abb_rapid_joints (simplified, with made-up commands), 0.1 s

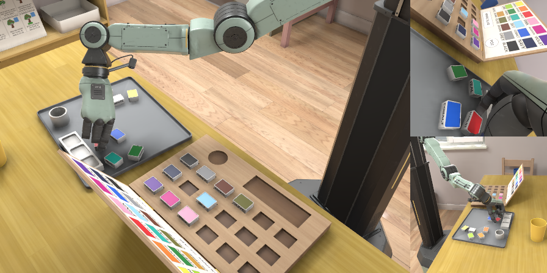R joints 29 51 41 39 -89 -111, 744 -225 895, 26 -7 -96, 23 97 0, 22, tips 20 27 149, 20 84 150, 8 52 90, -13 48 80. Torso joints 663. Base. Camera 865 564 1607, -36 -64 -68, -87 49 0
MoveAbsJ [29.4,50.8,40.9,39.4,-88.8,-111.3], v10, fine, tool0;
g_MoveTo 21.5;
Set_thumb [19.6,27.4,148.6];
Set_index [19.8,83.6,150.3];
Set_middle [8.2,52.5,89.6];
Set_ring [-13.3,48.5,79.8];
Set_torso [662.5];
Set_base [0.0,0.0,0.0];

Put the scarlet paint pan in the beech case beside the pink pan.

MoveAbsJ [29.4,50.8,40.8,39.4,-88.8,-111.3], v10, fine, tool0;
g_MoveTo 6.1;
Set_thumb [19.6,32.5,147.7];
Set_index [20.8,78.3,149.4];
Set_middle [8.2,52.5,87.6];
Set_ring [-13.3,48.5,77.8];
